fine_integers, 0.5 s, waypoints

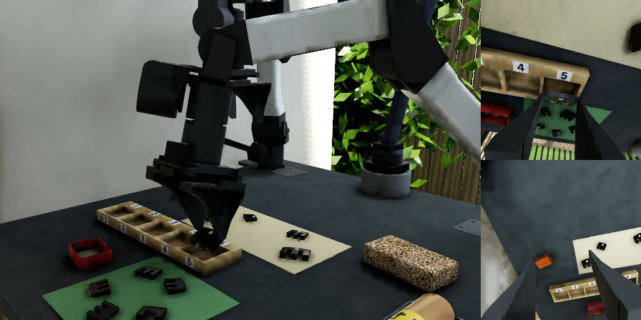R 258 -148 169, 1 0 -100, -7 100 0, 75. L 474 49 50, 26 4 -96, -13 99 0, 47. Camera 815 572 300, -58 -78 -24, -80 60 -1
25760,-14766,16869,-1067,31301,-31,7500,47427,4912,4983,-1861,28670,309,4672

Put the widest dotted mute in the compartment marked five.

25769,-14740,16872,-1083,31301,-33,7500,47726,4980,3271,-1858,28837,250,3672
